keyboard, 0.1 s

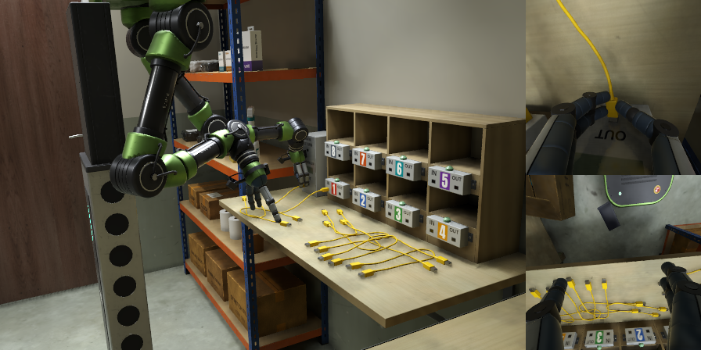R -11 417 1294, 24 97 11, -42 0 91, 126, tips 0 -75 146, 12 74 147, -12 74 147. L 139 489 1866, 16 98 -10, -25 14 96, 7, tips 0 11 143, 12 -12 146, -12 -14 146. Base. Camera 1402, -1 23 97, 100 5 0

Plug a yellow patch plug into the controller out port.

L> d3 w1 x7
